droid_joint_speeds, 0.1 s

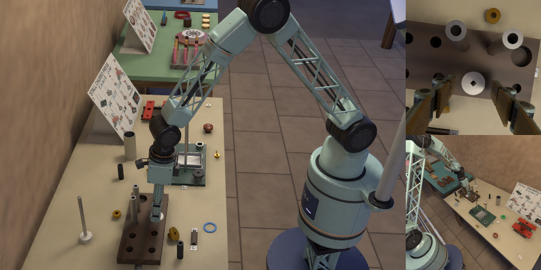R joints -4 37 110 -4 28 23, 778 47 78, 9 -3 -100, -27 -96 0, 70. Torso joints 26. Base. Camera 932 1166 1185, -22 -79 -57, -97 24 4

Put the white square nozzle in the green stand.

[0.00, 0.08, 0.02, -0.01, -0.10, 0.02, 0.60, 0.000, 0.000, 0.000, 0.00]
